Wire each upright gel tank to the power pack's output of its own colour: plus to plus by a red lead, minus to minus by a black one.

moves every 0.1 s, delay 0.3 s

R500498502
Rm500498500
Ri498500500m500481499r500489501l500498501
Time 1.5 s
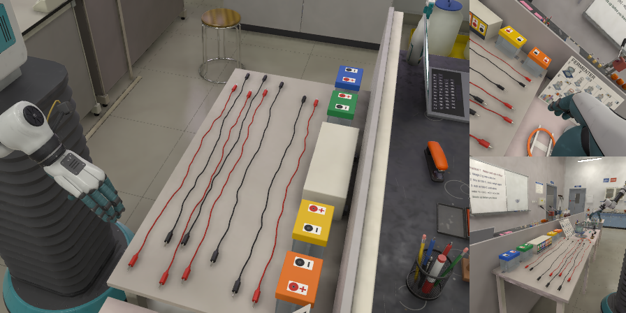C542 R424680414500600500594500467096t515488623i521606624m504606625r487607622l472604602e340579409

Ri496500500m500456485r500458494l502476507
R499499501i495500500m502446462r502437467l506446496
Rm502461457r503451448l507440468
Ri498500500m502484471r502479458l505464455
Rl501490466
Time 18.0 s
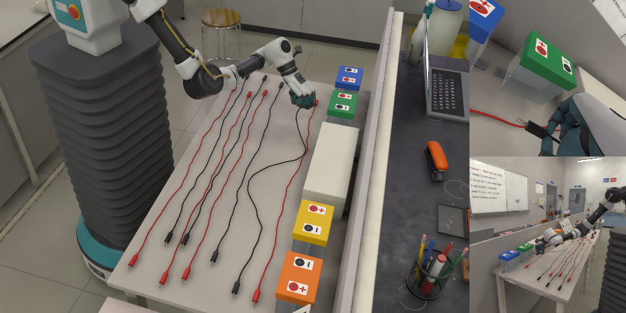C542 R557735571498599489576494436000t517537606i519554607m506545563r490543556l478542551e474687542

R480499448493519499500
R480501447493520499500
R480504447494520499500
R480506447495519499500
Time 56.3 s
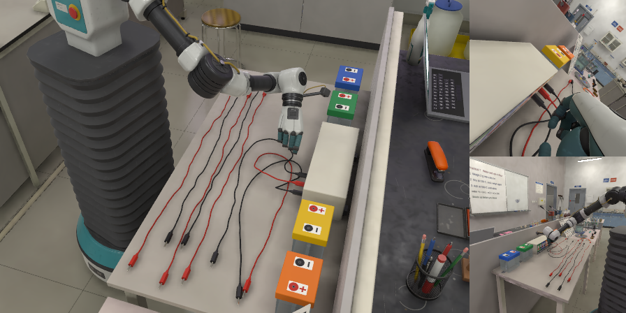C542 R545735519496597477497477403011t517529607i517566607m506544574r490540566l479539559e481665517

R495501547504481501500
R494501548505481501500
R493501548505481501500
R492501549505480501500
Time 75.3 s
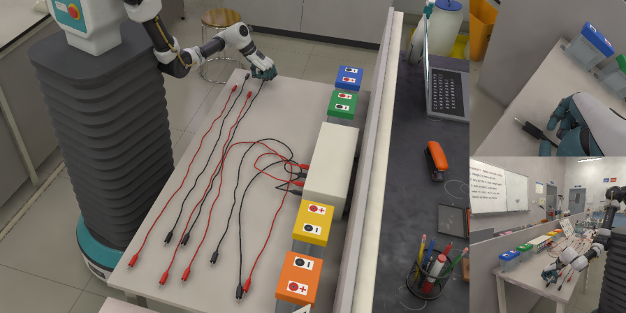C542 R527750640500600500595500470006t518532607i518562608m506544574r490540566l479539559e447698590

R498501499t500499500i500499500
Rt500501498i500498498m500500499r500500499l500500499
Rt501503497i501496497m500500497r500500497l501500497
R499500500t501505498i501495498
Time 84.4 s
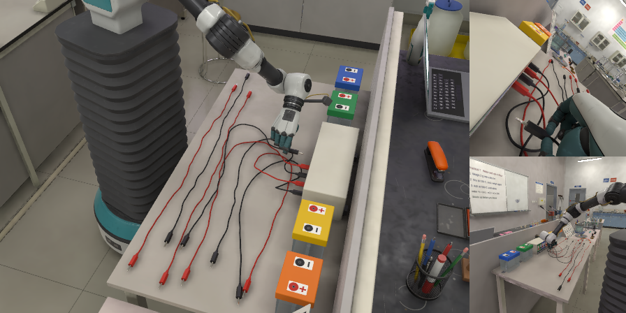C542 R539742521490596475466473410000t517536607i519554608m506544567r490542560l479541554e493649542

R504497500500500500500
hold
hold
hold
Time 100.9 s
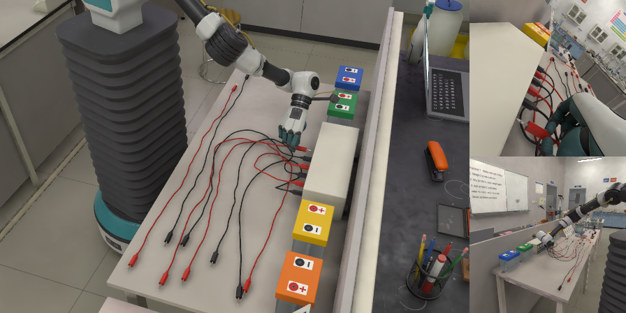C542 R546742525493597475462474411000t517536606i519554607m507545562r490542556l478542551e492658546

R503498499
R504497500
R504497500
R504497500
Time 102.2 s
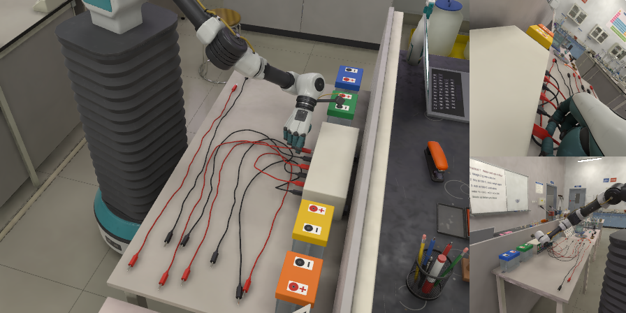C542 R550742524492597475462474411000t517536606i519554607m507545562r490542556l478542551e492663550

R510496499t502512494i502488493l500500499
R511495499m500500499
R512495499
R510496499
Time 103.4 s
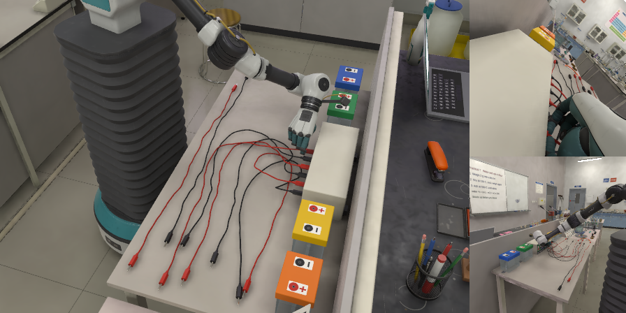C542 R553742523492597475461474412000t515538605i519554609m507545562r490542556l478542551e493668557

hold
hold
R499497502r500501500
R500496501t501507496i501492494m500499503r500500502l501499501
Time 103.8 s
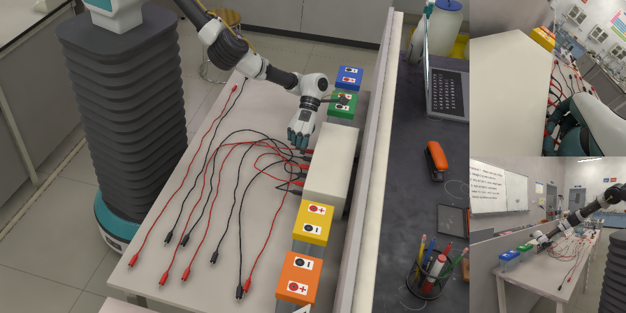C542 R553742523493597475462474411000t517538605i520554608m507545562r490542556l478542551e493665553

R499495502t501498500i499503498m500498507r500499503l501498505
R499492503t500492502i498510500m500501508r500498508l500499506
R498487505500499500500t500490502i498512500m499501507r500499504l501498507
R498483509m499500506
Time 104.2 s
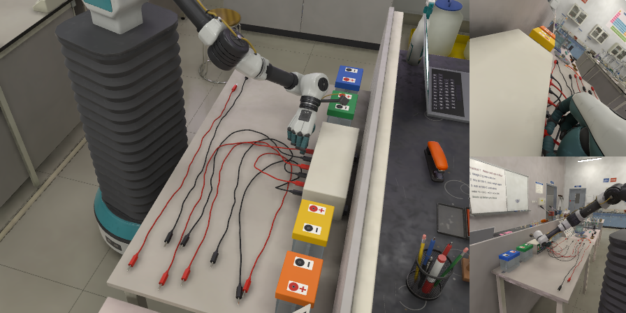C542 R553742523492597475462474411000t517538606i520553608m507545563r490543556l478542551e493665553

R498481516501496501500t500498499i499503500m500500502r500500502
R499483525503493502500m500499501l500500501
R502488534504489502500
R506492541505486503500r500500502
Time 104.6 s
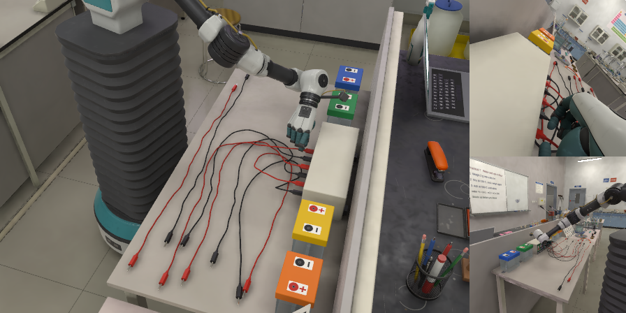C542 R553738525493597475463474411011t517529607i518565608m506544573r490541562l479539559e493660550

R509495546506483502500m500500501
R511496548506482502500r500499501
R511494550506481501500
R510492552505481501500
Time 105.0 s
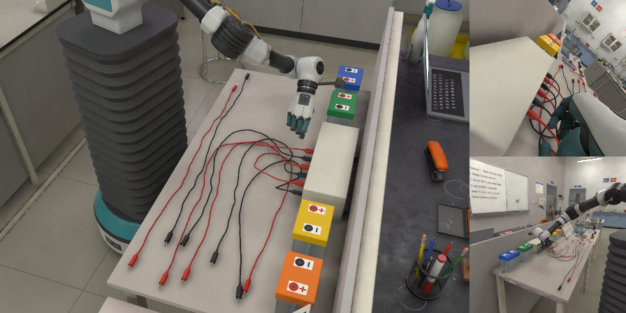C542 R554734537494597478476478406010t517529606i517565608m506543574r490541565l479539560e496652547

R510488552505481499500
R509486552505482498500
R508482552505481498500
R506479552504481497500
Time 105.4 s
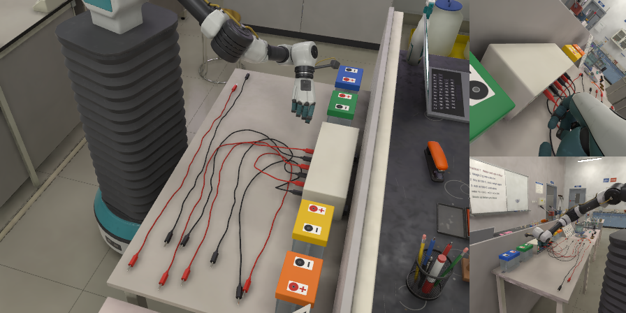C542 R558732556496599485501485401010t517529606i517565608m506543574r490540566l479539560e495657550

R504476551504481497500
R502476549504482496500
R499477544503483497500
R496481536502486497500
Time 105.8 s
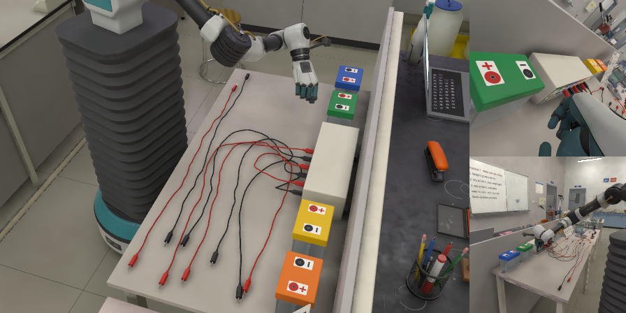C542 R562726577502600491526490404010t517529606i517565608m506543574r490540566l479539560e494663553

R495486526502490498500
R495491516501493499500
R497495508
hold
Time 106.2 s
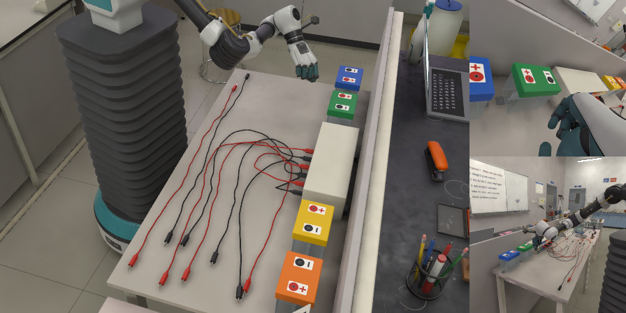C542 R562718594508600496547493412010t517529606i517565608m506543574r490540566l479539560e493668557

hold
hold
hold
hold
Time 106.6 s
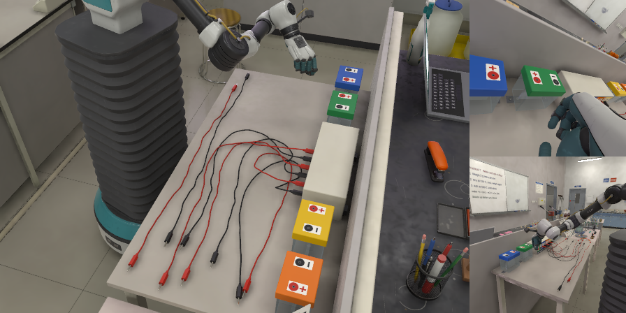C542 R561716599509600497553493415010t517529606i517565608m506543574r490540566l479539560e493669558

R499500501
hold
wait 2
B500501501
B502510509
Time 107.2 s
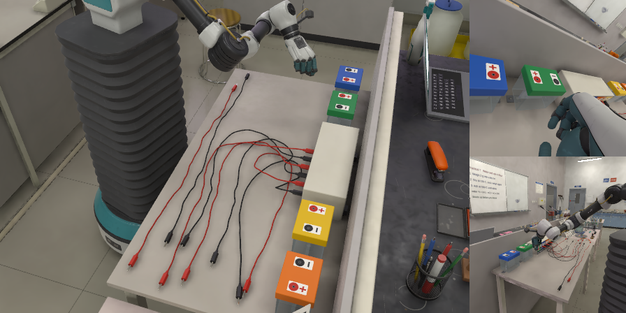C542 R561716599509600497552493415010t517529606i517565608m506543574r490540566l479539560e493670558

B505524522
B507537534
B507540536
B506532529
B504516514
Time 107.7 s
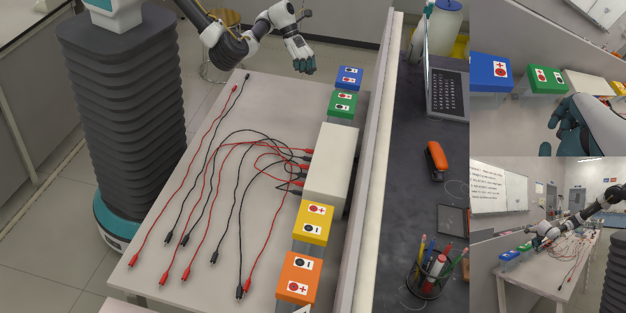C542 R560717605508600498555494416010t517529606i517565608m506543574r490540566l479539560e491670564

R506503493501500501500
hold
hold
hold
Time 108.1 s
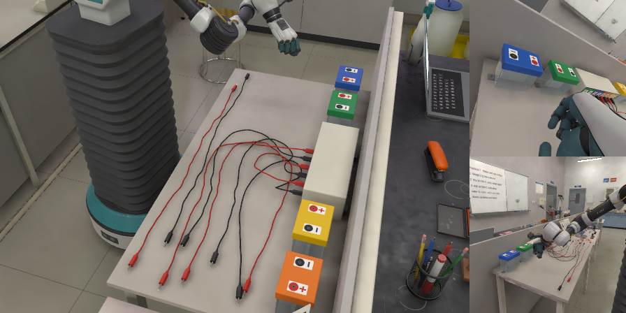C542 R549715630510599497561492421010t517529606i517565608m506543574r490540566l479539560e487670581

hold
hold
R498498502
hold
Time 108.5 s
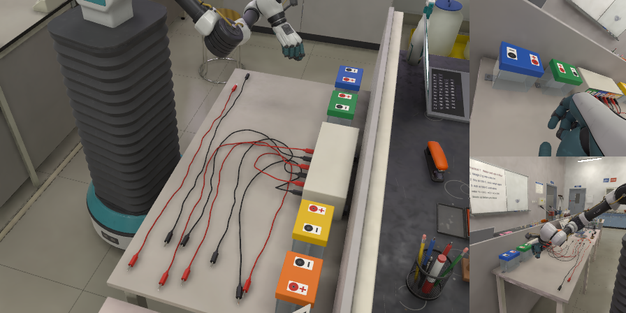C542 R552717626508600499561494421010t517529606i517565608m506543574r490540566l479539560e488669579

hold
hold
R494501503500498500500
R488504506500495500500
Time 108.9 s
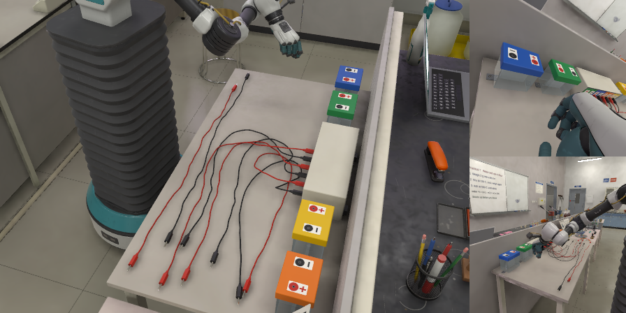C542 R551716628509600498561494421010t517529606i517565608m506543574r490540566l479539560e488669580

R480511510499492501500
R473516512499488502500
R464521516500485502500
R458523517500482502500
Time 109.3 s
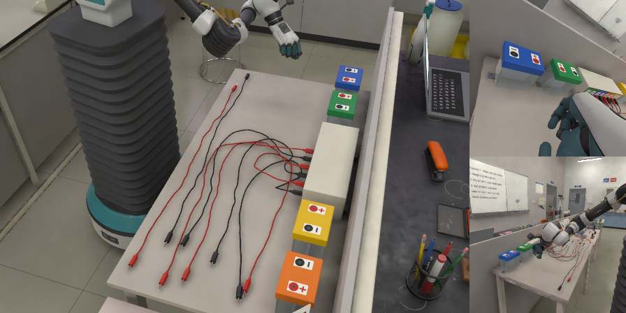C542 R549717628508600499563494423010t517529606i517565608m506543574r490540566l479539560e486670579

R454524518500481503500
R454524518500481503500
R454524518500481503500
R457524518500482502500
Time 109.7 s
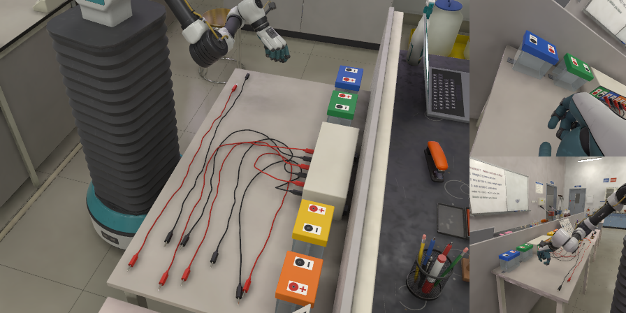C542 R536725633506600499577495436010t517529606i517565608m506543574r490540566l479539560e474681579

R462525516500484502500
R470526513500486502500
R480525508500490502500
R489523505500494501500
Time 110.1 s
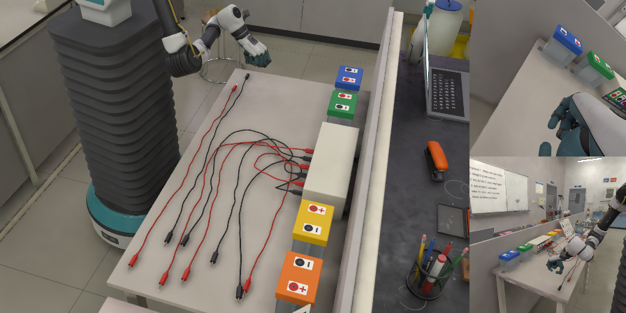C542 R518735640502600500591498458010t517529606i517565608m506543574r490540566l479539560e453693581

R496517503
R499511502500499500500
R500505501
hold
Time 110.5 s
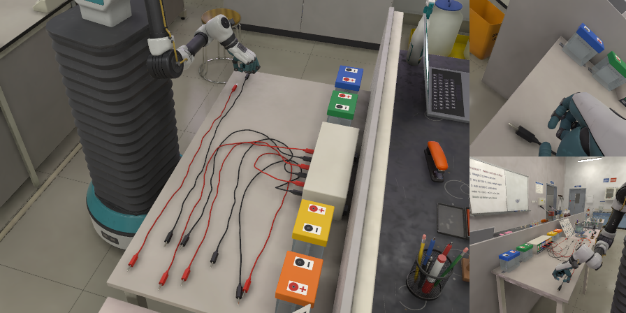C542 R509745643500600500596500472010t517529606i517565608m506543574r490540566l479539560e440697584

R500499501
R500498501
hold
hold
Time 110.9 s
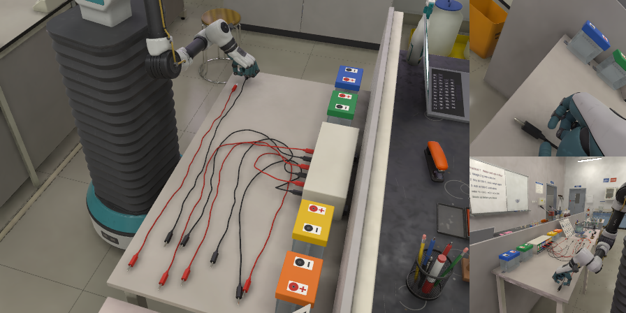C542 R509748643500600500596500473010t517529606i517565608m506543574r490540566l479539560e438697584

R501504501t500505500i501495500
R503510501
R502512501i501495500
R501510501i500495500
R500506501i500495500
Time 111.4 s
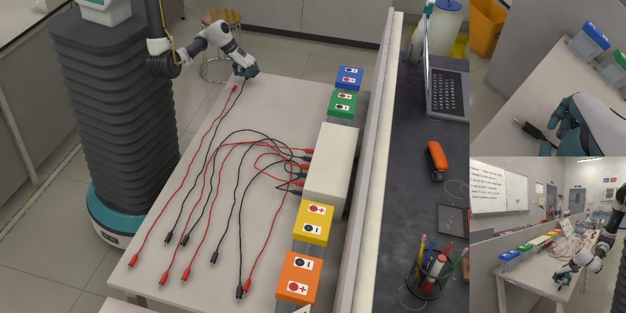C542 R510749643500600500596500473007t517532606i518563608m506543574r490540566l479539560e439697584

R500503501t500501500i500495500
Rt500503500i501495500
Rt500499500i500499500
Rt501501498i501498498m500500498r500500499l500500499
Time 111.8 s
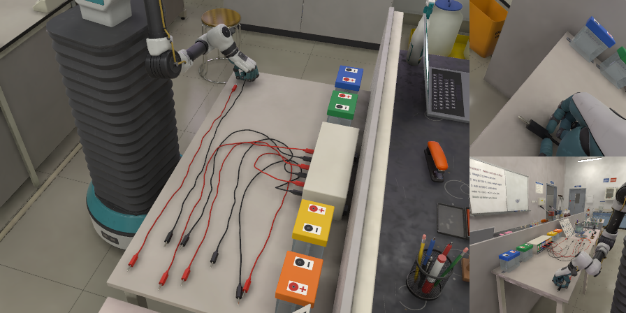C542 R511753643500600500596500473001t517534606i518557608m506543574r490540566l479539560e438698585

Rt501504497i501496497m500500497r500500497l501500497
Rm500500497
R499500501t500505499i500496499m500500497r500500497l501501497
Rm500500497r500500497
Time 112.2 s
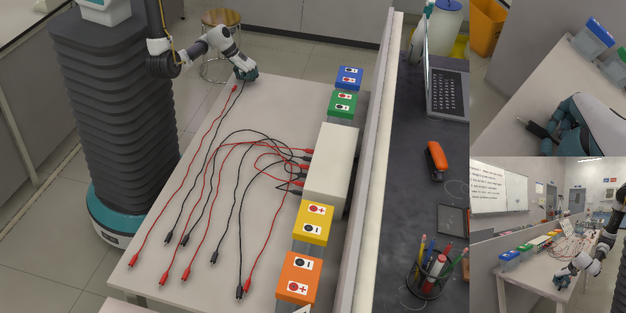C542 R511753643500600500596500473000t518535605i519555607m506544573r490540565l479539559e438698586

Ri500496499m500500497r500500497l500500498
Rm500500497r500500497l500500498
Ri501495498m500500497r500500497l500500498
Rm500500497l500501498
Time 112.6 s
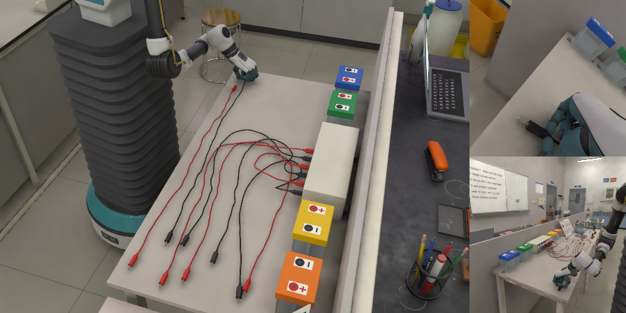C542 R510753644500600500596500473000t517536605i519554607m506544569r490540561l479540555e438698586

hold
Rt501505498m500500497r499501499l500501498
R499499501
R499498501
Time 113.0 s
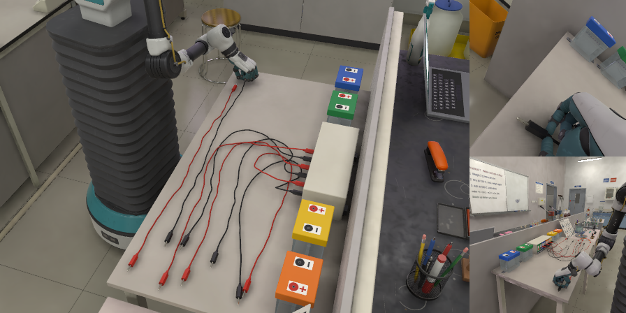C542 R511753643500600500596500473000t517536606i519554607m506544566r491540558l479540553e438698586

R499493499m500501499r500501499l500501499
R499486497
R501479493500502500500
R504474488499504500500r500502499
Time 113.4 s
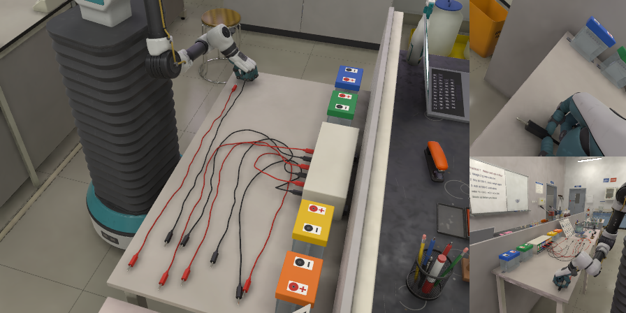C542 R510753643500600500596500473000t518536606i519554607m506544563r490541557l478541551e438698586

R509473482499507499500
R514475476498511498500
R519479472497514498500
R522482471496517498500
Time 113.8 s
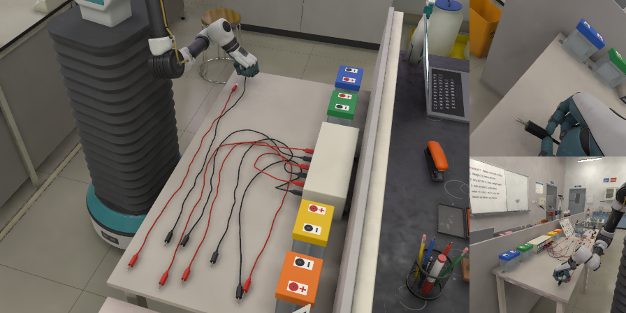C542 R511745640500600499595500469000t518536606i519554607m506545562r490542556l478542551e442695581

R524484471496518498500
R523486473496519498500
R523486474496519498500
R522486475496519498500
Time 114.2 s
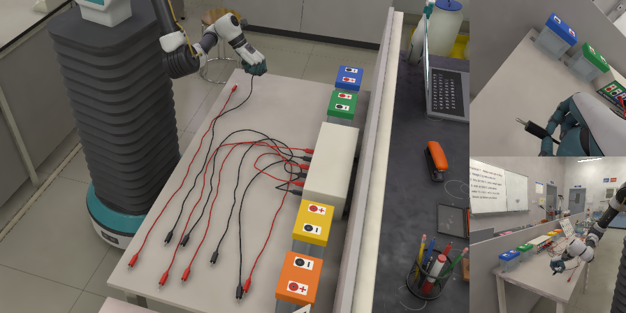C542 R519738628503600496587496451000t518536606i519554607m506545562r490543556l478542551e455687573

R520487477497517497500
R516489480497515498500
R512491485497512498500
R509493490498509499500
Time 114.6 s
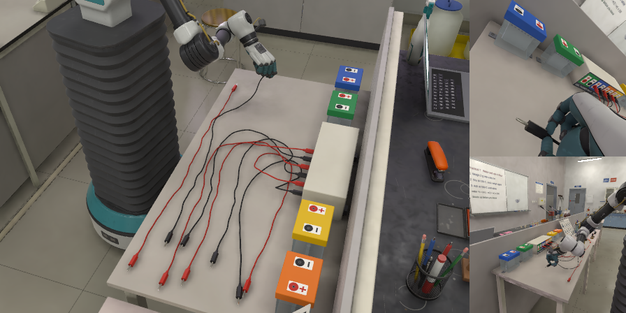C542 R529733617504599491572491431000t518536606i519554607m506545562r490543556l478542551e470676569

R505496495499505499500
hold
R499499500499501500500
R499498501
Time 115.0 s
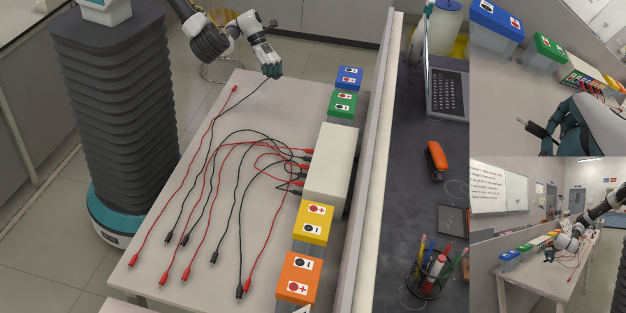C542 R534730611505599487560487421000t518536606i519554607m506545562r490543556l478542551e479669568

hold
B501500499
B505494489
B512484472
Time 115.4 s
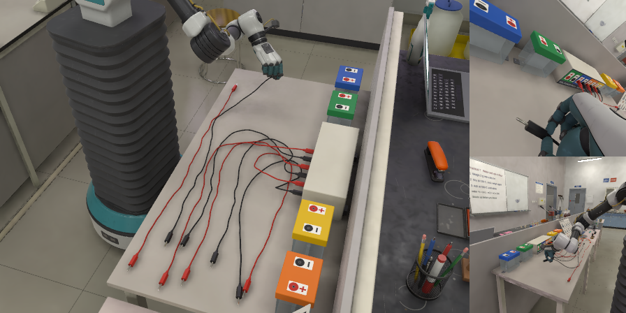C542 R534730611504599486559486420000t518536606i519554607m506545562r490543556l478542551e479668568

B519473453
B523467443
B524467443
B520472452
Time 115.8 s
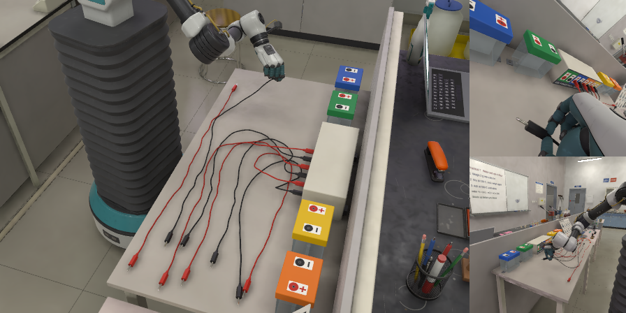C542 R536729604504599486555486417000t518536606i519554607m506545562r490543556l478542551e480668566

B513483469
hold
hold
hold
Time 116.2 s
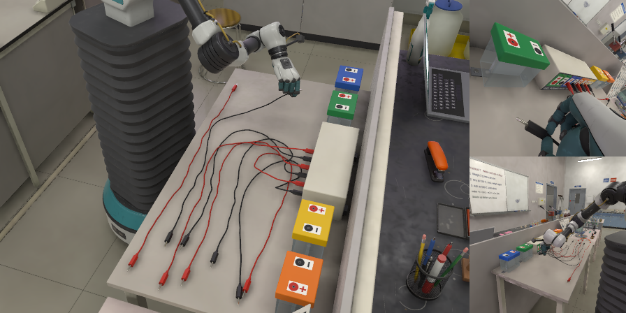C542 R548731584501599486542487410000t518536606i519554607m506545562r490543556l478542551e484668554

hold
hold
hold
hold
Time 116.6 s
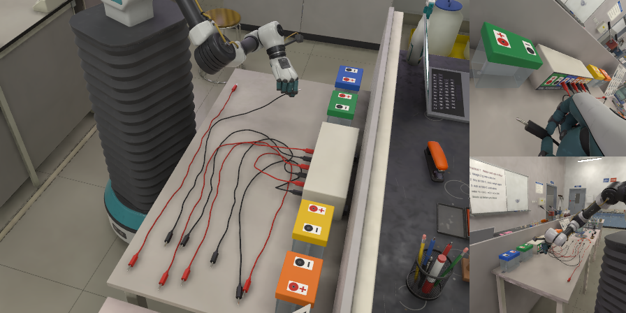C542 R545729583502599486541486410000t518536606i519554607m506545562r490543556l478542551e484668552

R499498502
hold
hold
hold
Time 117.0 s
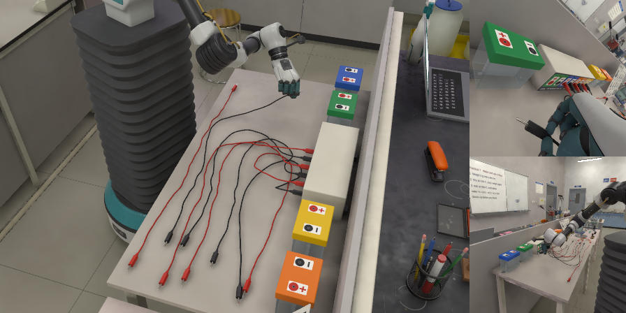C542 R547730582501599486541487410000t518536606i519554607m506545562r490543556l478542551e484668552

R500501497500502500500
R499503492499505500500
R497506485499509500500
R496508479498513499500
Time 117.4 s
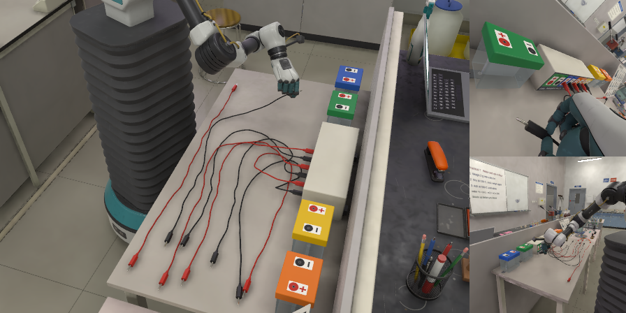C542 R546730583502599486541486410000t518536606i519554607m506545562r490543556l478542551e484668552

R496510471498516499500
R496511467497518499500
R496510463497520499500
R497510463496520498500
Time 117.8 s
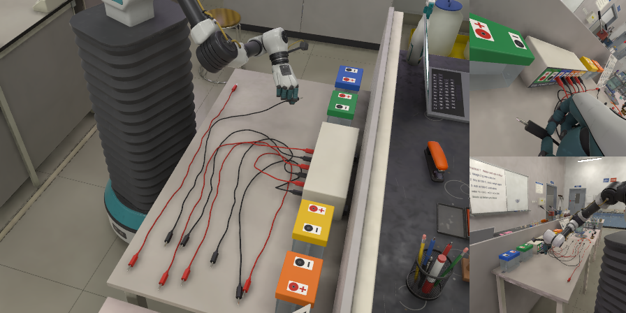C542 R545733576500599484528485405000t518536606i519554607m506545562r490543556l478542551e485666551

R498508462496520498500
R497507461496520498500
R498505460496519498500
R498505461496519498500
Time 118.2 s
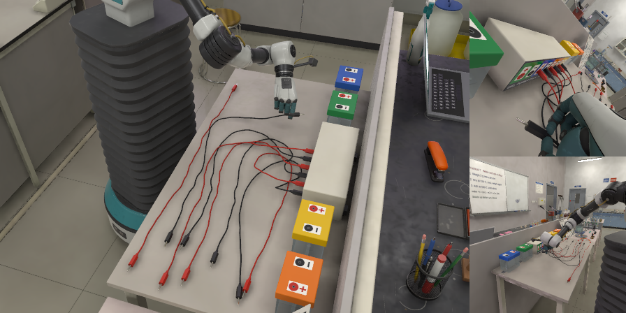C542 R544738561498598480502480402000t518536606i519554607m506545562r490543556l478542551e487662549

R501504464497517499500
R505502468497515499500
R509501475498511499500
R510500483498507499500
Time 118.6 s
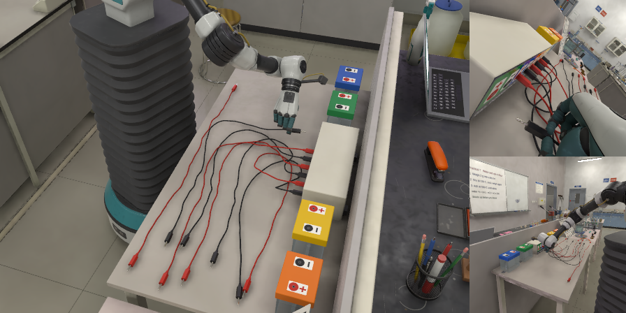C542 R544741544494597477475476406000t518536606i519554607m506545562r490543556l478542551e489659549

R509499491
R507498496
hold
R501497501
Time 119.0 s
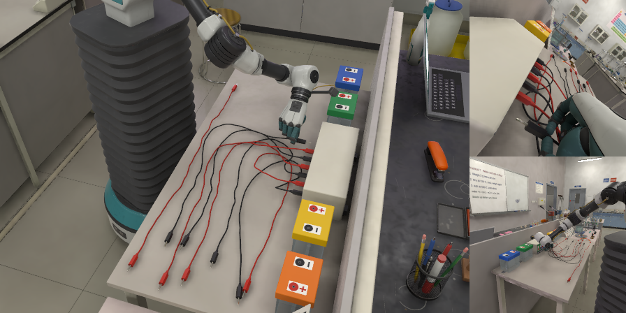C542 R547742535492597475462474411000t518536606i519554607m506545562r490543556l478542551e491663553

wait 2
R499498501
R500498501
R501498500
R503498499
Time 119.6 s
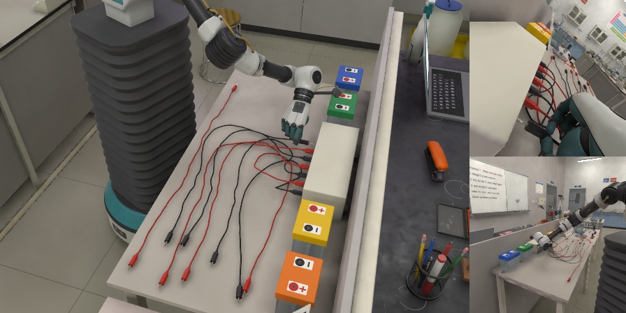C542 R549742534492596475463474411000t518536606i519554607m506545562r490543556l478542551e491665555

R504498499
R505498499
R505498499
R505498499
